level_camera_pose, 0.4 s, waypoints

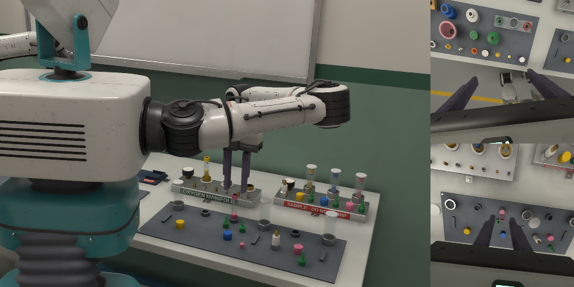R 73 558 1198, 0 100 0, 92 0 -39, 38. L -405 428 1228, 0 100 0, 100 0 -9, 128. Base. Camera 1435, 1 34 94, 100 -3 0
R518640549500600500592500461038 L399607557500600500600500491128 B500500500

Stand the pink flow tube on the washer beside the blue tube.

R518648550500600500592500461038
